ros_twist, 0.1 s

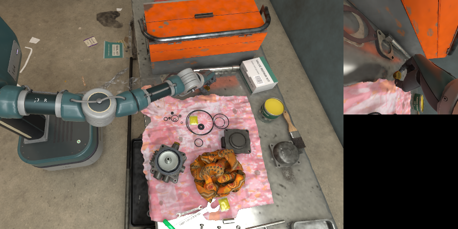R 803 -41 39, 43 -19 -88, 44 90 2, 12, tips 16 28 124, 16 65 125, 7 45 63, -10 42 56, -22 42 51. Camera 553 -514 862, 8 40 -91, 99 -15 2

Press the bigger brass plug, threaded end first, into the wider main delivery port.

twist: {linear: {x: 0.000, y: 0.000, z: 0.000}, angular: {x: 0.00, y: 0.00, z: 0.00}}
gripper: {position: 0.000}
thumb: {thumb_x: 0.000, thumb_y: 0.000, thumb_z: 0.000}
index: {index_x: 0.000, index_y: 0.000, index_z: 0.000}
middle: {middle_x: 0.000, middle_y: 0.000, middle_z: 0.000}
ring: {ring_x: 0.000, ring_y: 0.000, ring_z: 0.000}
little: {little_x: 0.000, little_y: 0.000, little_z: 0.000}
